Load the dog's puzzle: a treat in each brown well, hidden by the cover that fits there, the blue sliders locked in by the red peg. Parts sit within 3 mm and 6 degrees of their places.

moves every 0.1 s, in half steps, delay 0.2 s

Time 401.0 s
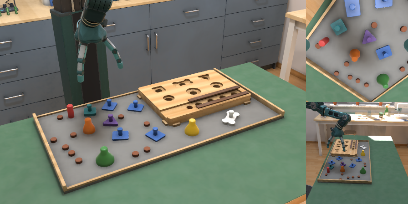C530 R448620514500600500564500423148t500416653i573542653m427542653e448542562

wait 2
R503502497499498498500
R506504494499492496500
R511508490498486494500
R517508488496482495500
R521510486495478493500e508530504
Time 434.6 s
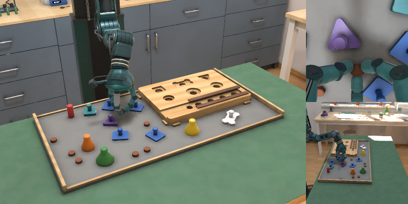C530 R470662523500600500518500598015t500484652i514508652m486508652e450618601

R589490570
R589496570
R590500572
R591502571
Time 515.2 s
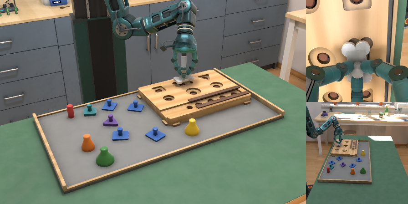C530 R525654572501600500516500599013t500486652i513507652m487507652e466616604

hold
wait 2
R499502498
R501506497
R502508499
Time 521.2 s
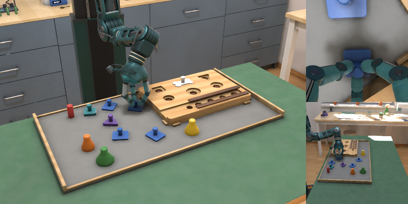C530 R479665537500600500571500570015t500485653i514508652m486508653e453618601

R502476499500490500500t500511494i486492491m515491491
R516458496500482500500
R535448492500476500500t500511494i485491491m515491491
R558452485500470500500t500512494i484491491m516491490
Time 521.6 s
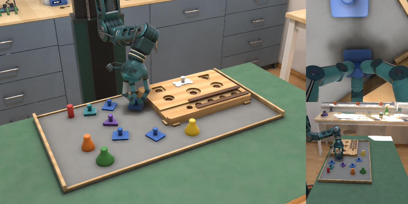C530 R480661536500600500566500575012t500486651i513508651m487507652e453618601

R578466480500466500500t500513493i483490490m517490489
R590482478500464500500
R594492477500464500500
R594498477502464499500
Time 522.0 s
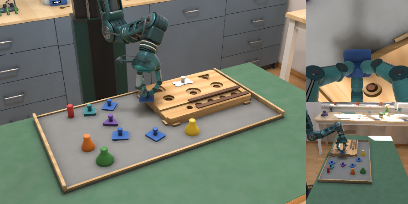C530 R494653533499600500547501588012t500487651i513507651m488507652e460616594

R594498479501464497500
R590498478499464498500
R582502481499468498500
R565508485499474498500
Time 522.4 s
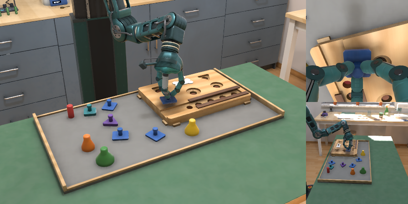C530 R514653528499600500523500597012t500487651i513507651m488507652e471612588

R543512491499482498500
R521512494499488498500
R508506497
hold
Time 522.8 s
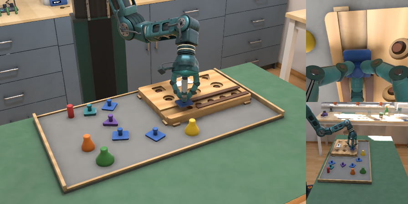C530 R524655526500600500508500600012t500487651i513507651m488507652e476610585

R500500500
hold
R500502500
R499504498
R499506498
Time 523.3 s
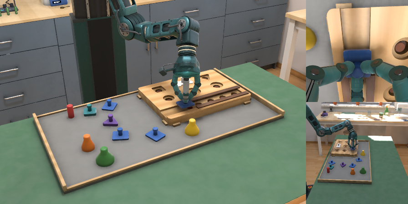C530 R524655525500600500508500600012t500487651i513507651m488507652e476610585

R499508498
R500510500
R500512500
R500510500
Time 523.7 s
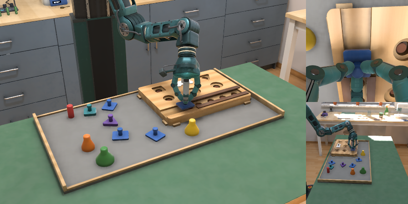C530 R524657525500600500508500600012t500487651i513507651m488507652e475610585

R500510500
R500508500
hold
hold
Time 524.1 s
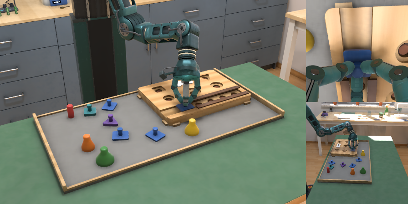C530 R524659525500600500508500600012t500487651i513507651m488507652e475610585

R500500500
hold
R503500501
R505498502
R515498507
R526498514
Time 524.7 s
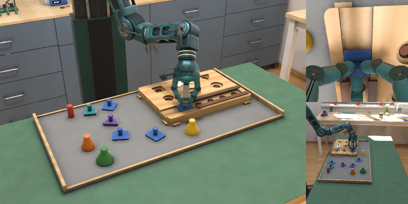C530 R524659525500600500508500600012t500487651i513507651m488507652e476610585

R535498519
R539498520
R539498520
R536498519
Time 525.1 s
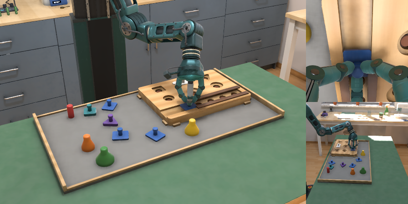C530 R530659528500600500508500600012t500487651i513507651m488507652e479608585

R528496513
R519496510
R510496505
hold
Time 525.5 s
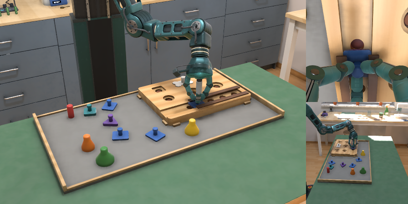C530 R536659531500600500508500600012t500487651i513508651m488507652e483607585

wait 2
R502498499t500506497i491494495m509495495
Rt500499500i499500500m501500500
Ri501500500m499500500
Rt500499500i501501500m499501500
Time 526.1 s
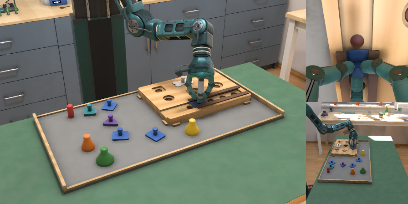C530 R537659532500600500508500600013t500486652i514508652m487507652e483606585

Rt500498499i501501499m498501499
Rt500497500i501501499m498501500
Rt500494500i505503499m495503500
Rt500494501i504503501m495503501
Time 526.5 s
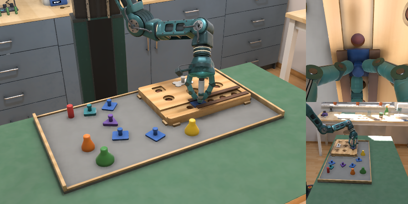C530 R538659532500600500508500600018t500483651i516509652m485508651e483606585

hold
hold
R498490501
R498472501500502500500
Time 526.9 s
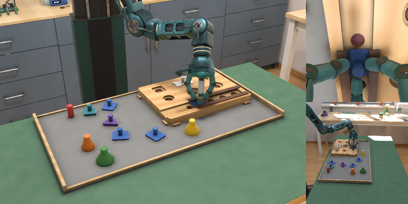C530 R537659532500600500508500600029t500478652i520512653m481511652e483606585

R480466490500510500500t500499500
R449472471500520500500
R420488454501530502500
R408498446500534500500
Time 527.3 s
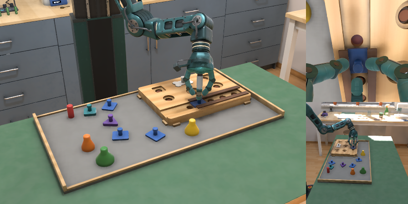C530 R533653530500600500515500599030t500477652i520512653m481511652e482607584

R405506443500536500500
R403508443500536500500
R404506445501536502500
R406506445501536502500
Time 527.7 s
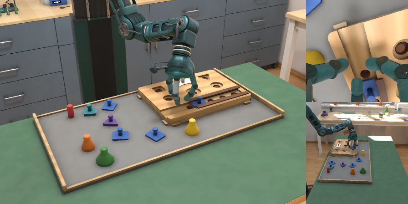C530 R513654518501600500539500592030t500477652i520512653m481511652e475609581

R406506445499536503500
R404508445498536501500
R404508445500536500500
R405506443500536500500
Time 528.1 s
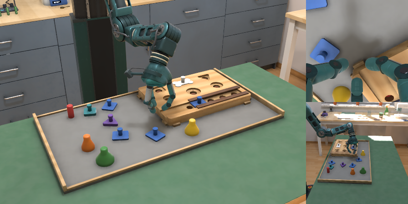C530 R494655507500600500561500579030t500477652i520512653m481511652e469608575

R408506444499534503500
R414508450499532503500
R433512460498526501500
R454518474500518500500
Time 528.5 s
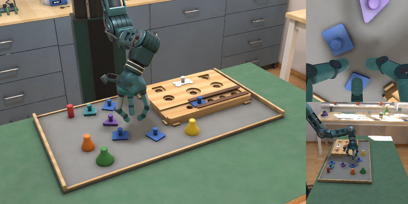C530 R474657496500600500579500561030t500477652i520512653m481511652e464606567

R476516485500512500500
R490508495
hold
hold
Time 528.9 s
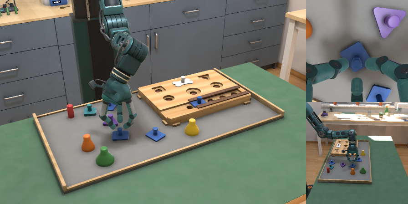C530 R468660492501600500585499553030t500477652i520512653m481511652e462604564

hold
R500512500
R500524500
R500528500
R500522500
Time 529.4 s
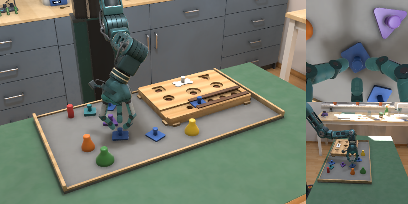C530 R468662492501600500584500554030t500477652i520512653m481511652e462604564

R500514500
hold
R500500500
hold
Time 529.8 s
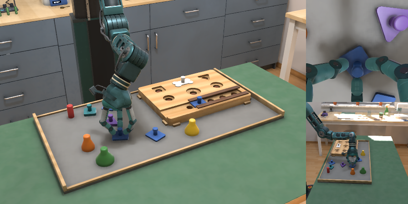C530 R468665492500600500584500554030t500477652i520512653m481511652e462604564

Rt500502500i497498500m502499500
Rt500507500i495497500m504498500
Rt500509500
Rt500504500i495497500m504498500
Rt500503500i495497500m504498500
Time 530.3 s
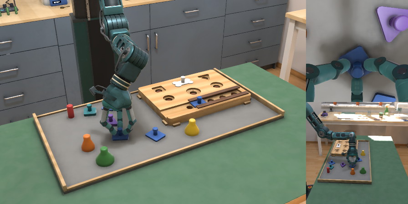C530 R468665492500600500584500554021t500483652i517510653m483510652e462604564

Ri497498499m503498499
Rt500508497i490494494m510494495
Rt500514493i483490489m517490489
R500498500i483490489m517490489
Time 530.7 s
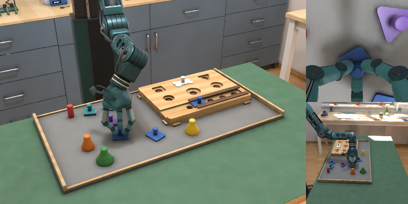C530 R468665492501600500584500554014t500485652i513508652m486508652e462604564

R508486504500496500500i485491491m516491491
R517472511500494500500t500511494m515491491
R539464524500490500500
R560466538501486502500
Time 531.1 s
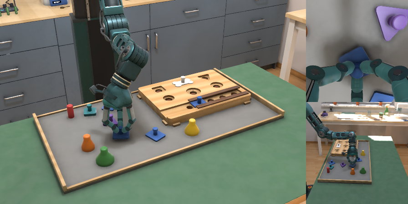C530 R469662493501600500583500555012t500487651i512507652m487508652e462605565

R578472546501484502500
R587480552500484500500t500512493i484491490m516491490
R589486553500482500500
R589488553502482499500
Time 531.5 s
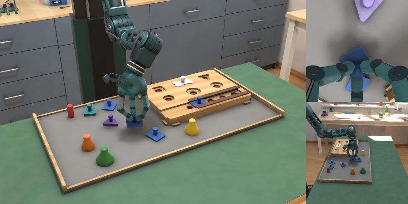C530 R486656503500600499576501565012t500487651i512507652m487508651e467607571

R589490553502482499500t500513493i483490489m518490489
R589492553501482497500t500514492i482490488m519489488
R590494555499482498500i482490488
R587494554500484500500i482490488
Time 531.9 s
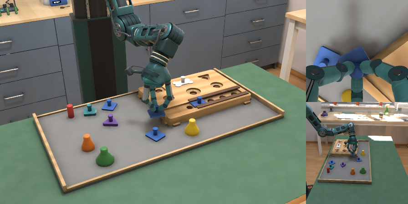C530 R503654513500600500568500573012t500487651i512507651m487508651e474607576

R581496549502484499500
R572498542502486499500
R551508530502490499500
R533512520500492500500
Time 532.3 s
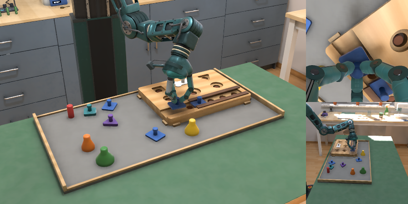C530 R520654523500600500559500581012t500487651i512507651m487508651e481606580

R516510509
hold
hold
hold
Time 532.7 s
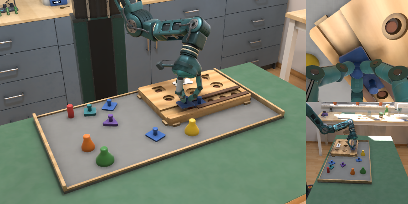C530 R524655525500600500556500583012t500487651i512507651m487508651e483605581

hold
R500504500500496500500
R500508500
R498510501
R499510498
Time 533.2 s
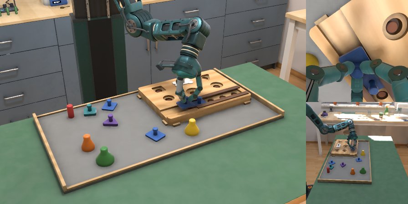C530 R524656525500600500555500584012t500487651i512507651m487508651e482605581

R500512500
R500512500
R500512500
R500510500
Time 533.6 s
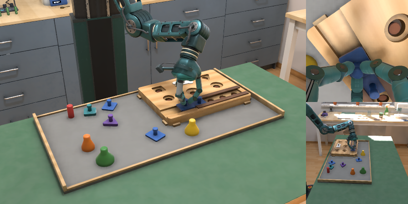C530 R524658525500600500555500584012t500487651i512507651m487507651e482606581

hold
hold
R505500502
R510498505500498500500t500515492i482491489
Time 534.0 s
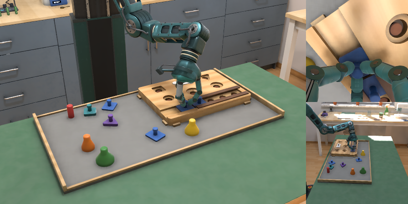C530 R524660525500600500555500584012t500487651i512507651m487507651e482606581

R520498510
R529498515
R536500519
R540500522
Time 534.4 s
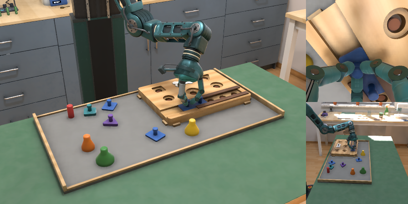C530 R528659527500600500554500584012t500487651i512507651m487507651e484605581

R536500519
R531498516
R521500512
R515500507
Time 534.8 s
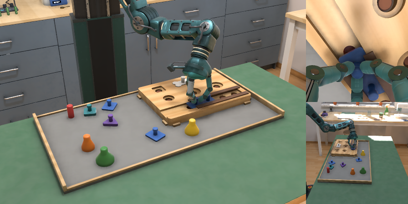C530 R535659531500600500554501584012t500487651i512507651m487507651e489602582

hold
R503498501
hold
hold
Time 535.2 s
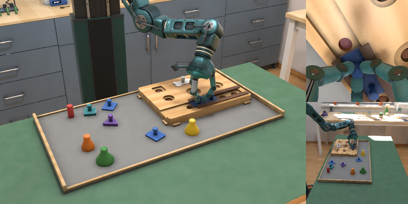C530 R537659532500600500554500584012t500487651i512507651m487507651e491601582

Rt500511494i486493492m515492491
Rt500504499i495498498m505497498
Rt500499500i501500500m499500500
Rt500499500
Rt500498499i501501499m499501499
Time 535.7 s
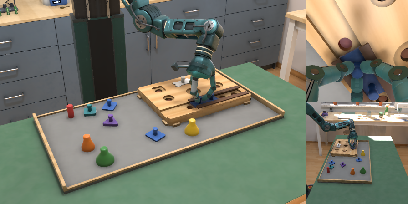C530 R537659532500600500554500584014t500486652i513508652m486508652e491601582

Rt500498499i502501499m498501499
Rt500495500i505503500m496502500
Rt500494501i505503501m496503501
hold
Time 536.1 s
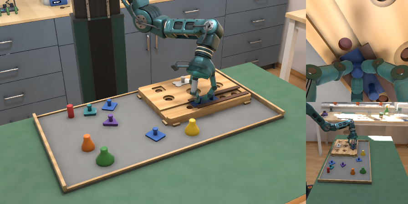C530 R537659532500600500554500584020t500482651i516509651m484509651e491601582

Rt500497501
R498498501
R498482501
R494466496500502500500
R473464472500510500500
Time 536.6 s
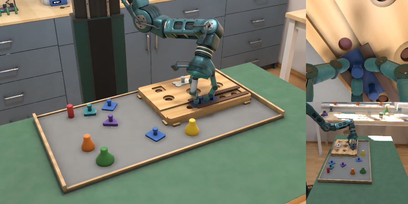C530 R537659532500600500554500584028t500477652i519511652m481511652e490601582

R447478447500520500500
R429492428502524499500
R423502421502524499500
R422506420500524500500
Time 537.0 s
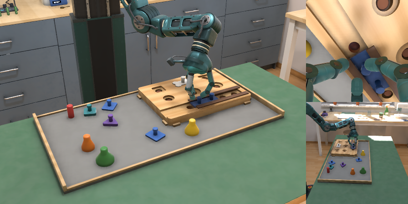C530 R530653525500600500562500579028t500477652i519511652m481511652e487601577

R420508420498526501500
R423508421498526501500
R423508421498526501500
R427512426500524500500
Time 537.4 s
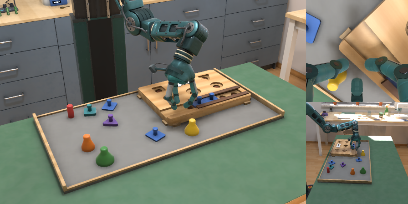C530 R513654509500600500575500566028t500477652i519511652m481511652e482599568

R434516434500522500500
R453520453498516501500
R473522473499510503500
R490516489
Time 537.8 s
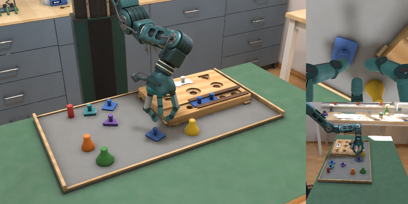C530 R499657494501600501585499553028t500477652i519511652m481511652e478594558

R497506497500502500500
R500500500
hold
R500502500
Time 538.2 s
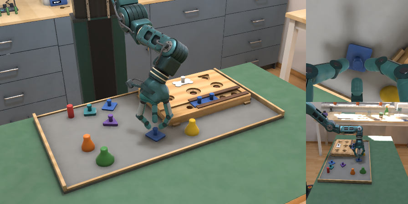C530 R497660492500600500586500550028t500477652i519511652m481511652e478593557

R500512500
R501522502
R501526502
R500522500
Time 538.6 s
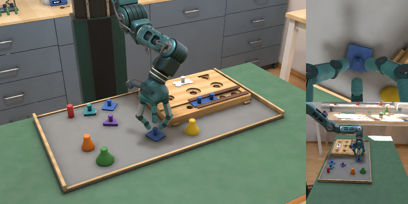C530 R497661492500600500586500550028t500477652i519511652m481511652e479593556

R499512498
R499504498
R500500500
hold
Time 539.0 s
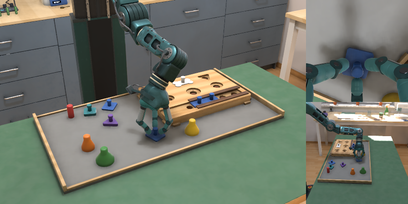C530 R497665492500600500586500550028t500477652i519511652m481511652e479592556

Rt500502500i498499500m502499500
Rt500505500i497498500m504498500
hold
Rt500505500i496498500m504498500
Rt500505500i496498500m504498500
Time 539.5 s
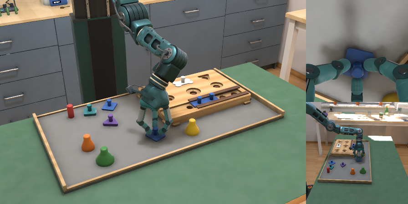C530 R497665492500600500586500550022t500481652i517510652m483510652e479592556

Rm504498500
Rt500501499i498499499m502499499
Rt500507496i491495495m509495495
R500498500t500513493i484491490m516491490
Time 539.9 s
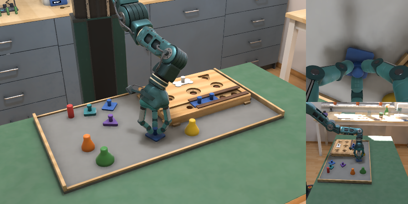C530 R497665492500600500586500550015t500485653i514508652m486508653e479592556

R502490499500494500500t500514493i482490489m518490489
R503478503500486500500t500514492i481489488m519489488
R508468512500474500500
R514462521500466500500
